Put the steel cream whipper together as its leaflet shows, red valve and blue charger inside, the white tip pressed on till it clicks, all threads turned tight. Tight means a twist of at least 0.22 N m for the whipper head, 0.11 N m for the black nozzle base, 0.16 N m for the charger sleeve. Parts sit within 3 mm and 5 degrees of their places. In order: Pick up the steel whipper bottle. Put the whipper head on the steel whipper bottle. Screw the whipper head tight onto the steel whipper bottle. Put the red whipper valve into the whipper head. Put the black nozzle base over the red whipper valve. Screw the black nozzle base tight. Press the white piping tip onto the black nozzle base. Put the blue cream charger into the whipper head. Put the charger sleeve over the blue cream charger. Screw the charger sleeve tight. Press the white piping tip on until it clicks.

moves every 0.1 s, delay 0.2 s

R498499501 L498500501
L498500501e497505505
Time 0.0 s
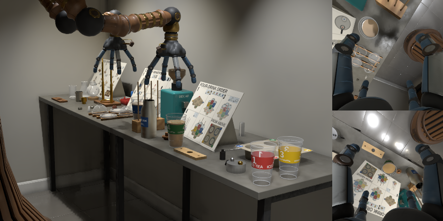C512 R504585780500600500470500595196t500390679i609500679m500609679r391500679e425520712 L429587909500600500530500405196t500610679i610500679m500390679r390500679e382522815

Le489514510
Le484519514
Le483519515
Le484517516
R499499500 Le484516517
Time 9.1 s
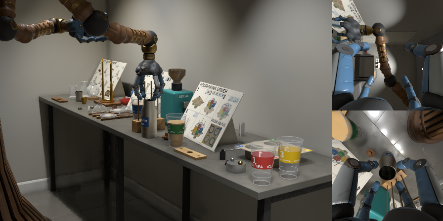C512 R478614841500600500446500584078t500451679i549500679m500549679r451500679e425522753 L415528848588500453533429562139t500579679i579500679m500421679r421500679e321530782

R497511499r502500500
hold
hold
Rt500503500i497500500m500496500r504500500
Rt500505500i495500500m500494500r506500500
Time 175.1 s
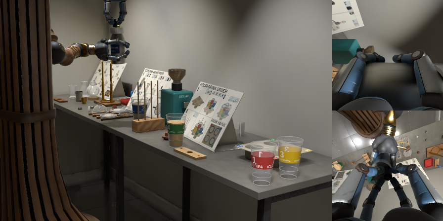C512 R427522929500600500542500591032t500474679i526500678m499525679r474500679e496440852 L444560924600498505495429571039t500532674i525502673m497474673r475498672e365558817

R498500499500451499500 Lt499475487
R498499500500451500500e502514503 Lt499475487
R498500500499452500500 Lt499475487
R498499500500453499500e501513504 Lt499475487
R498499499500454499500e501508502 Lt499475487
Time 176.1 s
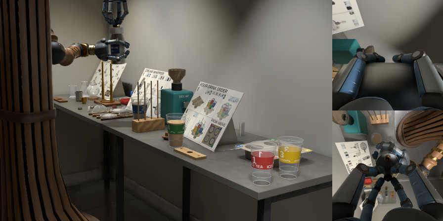C512 R427522928500600500402500519033t500474679i526500678m500526679r473500679e498452853 L444560924600498505495429571039t500532674i525502673m497474673r475498672e365558817

R498499499500474500500t500504500i496500500m500495500r505500500 Lt499475487
R498500499500492500500t500504500 Lt499475487
R498500499500499500500t500504500i496500500m500495500r505500500 Lt499475487
Rt500504500i496500500m500495500r505500500 Lt499475487
Rt500504500i496500500m500499500r500501500 Lt499475487
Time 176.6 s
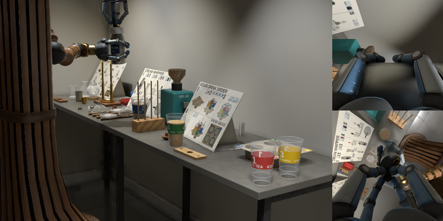C512 R427522928500600500405500469025t500478679i523500679m500522679r477500679e499456854 L444560924600498505495429571039t500532674i525502673m497474673r475498672e365558817

Rt500499500i495500500 Lt499475487
Rt500499500i498500500 Lt499475487
Rt500509496i489500494m499484493r516500493 Lt499475487
Rt500516492i480500488m500476487r525500487 Lt499475487
Rt500516491i479500486m500475485r526500486 Lt499475486i482482490
R498500500r524500486 Lt499475487
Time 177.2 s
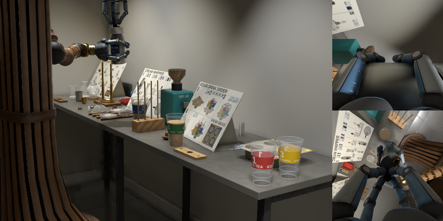C512 R427522928500600500405500469021t500480679i519500679m500521679r478500679e499456854 L444560924600498505495429571039t500532674i525502673m497474673r475498672e365558817

Rm499476486 Lt499475487i482482491
Ri480501488 Lt499475487
Lt499475487
Lt499475487
Lt499475487
R498500499500512499500e499495500 Lt499475487
R498500499500532499500 Lt499475487
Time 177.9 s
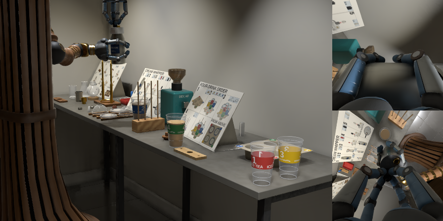C512 R427523929500600500405500469018t500482678i518500678m501520679r480500679e499457854 L444560924600498505495429571039t500532674i525502673m497474673r475498672e365558817

R498499499500545500500t500515491i479501487m498475485r525500485e499489498 Lt499475487
R498499500500549500500t500517490i476502485m498472483r527499483 Lt499475487
R498499500500549500500t500520488i472502481m497468479r531499480e498490499 Lt499475487
R499500499500548500500i471502481r531498480 Lt499475487
R499499499500548500500e498488498 Lt499475487
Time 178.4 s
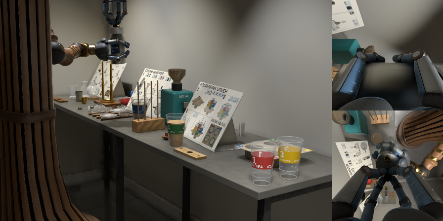C512 R427523929500600500407500537018t500482678i518499678m502519679r481501678e498452853 L444560924600498505495429571039t500532674i525502673m497474673r475498672e365558817

R498499499500549500500 Lt499475487
R498499500500549500500e497488499 Lt499475487
R498500500500548501500 Lt499475487
R499499500500548500500e497487498 Lt499475486
R499499499500543500500 Lt499475486
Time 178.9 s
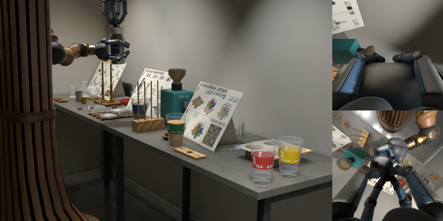C512 R427523929501600500473500596018t500482678i518499678m502519679r481501678e497445852 L444560924600498505495429571039t500533675i525502673m497474673r475498672e365558817

R498499499500535500500t501520487i471504481m496468479r530497480e497490499 Lt499475487
R498500499500530501500 Lt499475487
R499500499500528501500e502506500 Lt499475487
R499499499500528500500e504512501 Lt499475486
R499499499500528500500 Lt499475486
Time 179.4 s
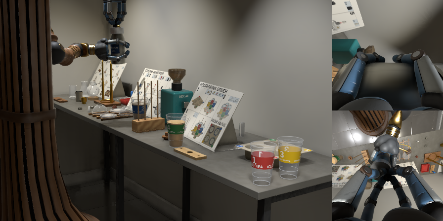C512 R427523929500600500547500588018t500482678i518499678m502519679r481501678e495439851 L444560924600498505495429570039t500533675i525502673m497474673r475498672e365558817

R498500500500528500500 Lt499475486
R498500499500528500500t501521487m495468479 Lt499475487
R498499499500528500500 Lt499475487
R498499499500529501500t501515491i479505487m494476486r522496487e503509501 Lt499475487
R499499499500529501500t501517490i477506485m493474484r524495485 Lt499475487
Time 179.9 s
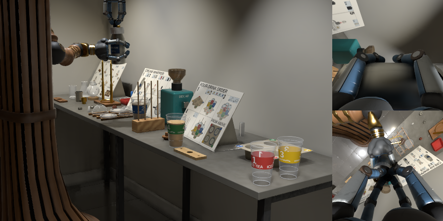C512 R427523929501600500583499556018t500482678i518498678m503519679r481501678e495439852 L444560924600498505496429570039t500532674i525502673m497474673r475498672e365558817

R499500499500528500500t501516491i478506487m493476486r523495487 Lt499475487
R499500500500528500500t502518489i475507484m492473483r526495484 Lt499475487
R498499500500529500500t502520487i472508481m491470480r528493482 Lt499475487
R498499499500529500500t502521486i470510480m489469479r528491481 Lt499475487
R498499499500529500500t502521487i471512481m487470480r529488481e497491499 Lt499475487
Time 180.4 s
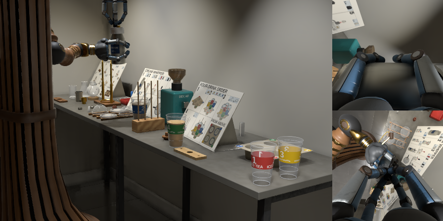C512 R427523929500600500600500506017t500482678i519495678m506518678r482504678e495439852 L444560924600498504496429571040t500533675i525502673m497474673r475498672e365559817

R498499499500524500500t502521487i473514482m485470480r529485481 Lt499475487
R499499499500517500500t502520487i474517482m482471480r529482480 Lt499475487
R499499499501512500500t502520487i475519482m480471480r529480480 Lt499475487
R498499500500496500500t502520487i475521482m478471480r529478480 L499499500500500500500t499475487
R498499499t503520487i475522482m477471480r529477479 Lt499475486
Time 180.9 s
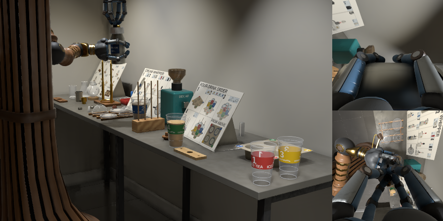C512 R427523929500600500594499465015t500483677i516492677m510517677r482508678e494435852 L444560924600498504496429570039t500533675i525502673m497474673r475498672e365559817

R498499500500498500500t503520488m476471480r531483479 Lt499475487
Rt503520488i475522483 Lt499475487
Rt503520488m476470479 L498499499t499475487
Rt502512493i483511490m487479488r520496488 Lt499475487
R499499499t500502499i497502499m498496499r504498499 Lt499475487
Rt500499500i501500500m500501500r499500500 Lt499475487
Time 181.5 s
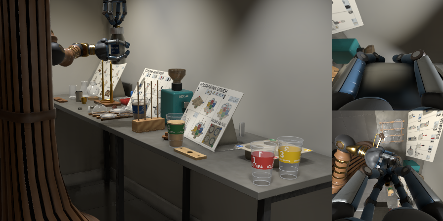C512 R427523929501600499596499472015t500483677i516494677m508518678r480501679e494436852 L444560924600498502497428569039t500533675i525502673m497474673r475498672e364560818

Rt500498500i502501500r499499500 Lt499475487
Rt500498499i502501499m499502499r498499499 Lt499475487i483482492
Rt500498499i502502499m499502499r498499499 Lt499475487
Rt500494499i507504500m496507500r494499499 Lt499475487
Rt500493500i509505501m493507501r495499500 Lt499475486i482482491
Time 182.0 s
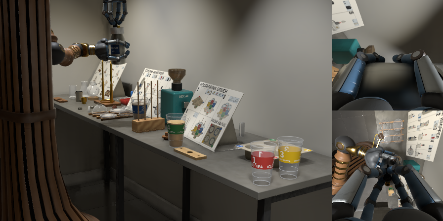C512 R427523929501600499595499470021t500479678i519492677m509520677r477501679e494436852 L444561924600498504496428570040t500533675i525502673m497474673r475498672e365559817

Rt500495501i508506502m493506501 Lt499475486
Ri504504501m495503501 Lt499475487
R498494499i501502501m497501501 Lt499475487
R498481499i500501501 Lt499475487
R498472500e501499498 Lt499475487
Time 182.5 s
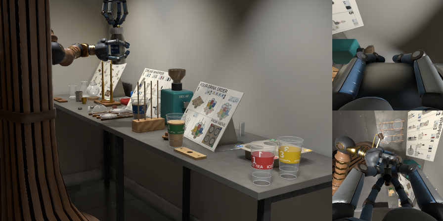C512 R427523929501600499595499470034t500473678i527499678m502527678r473500679e494436852 L444561924600497504496429570039t500532674i525502673m497474673r475498672e365559817

R498473500e502506501 Lt499475487
R498481499e501504501 Lt499475487
R498491500e500501501 Lt499475487
R498497500e500503502 Lt499475487
Re500503502 Lt499475487
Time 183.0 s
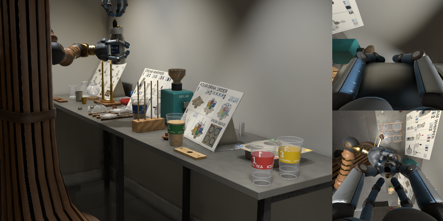C512 R427511929500600500595500470035t500473678i527500679m500527679r473500679e494435850 L444561924600497504496429570039t500532674i525502673m497474673r475498672e365559817

Lt499475487
Lt499475487 B501501501
Lt499475487 B504506506
Lt499475487 B508515514
Lt499475487 B513524521
